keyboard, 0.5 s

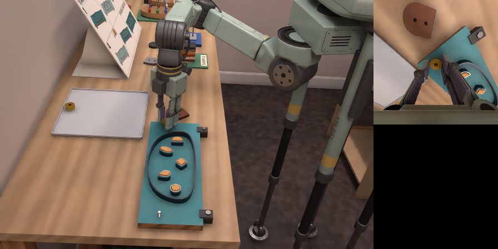R -20 640 867, -2 100 -3, 77 -1 -64, 26. Base. Camera 687, 3 60 80, 100 -6 0

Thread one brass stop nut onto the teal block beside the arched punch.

> f1 e37 x8
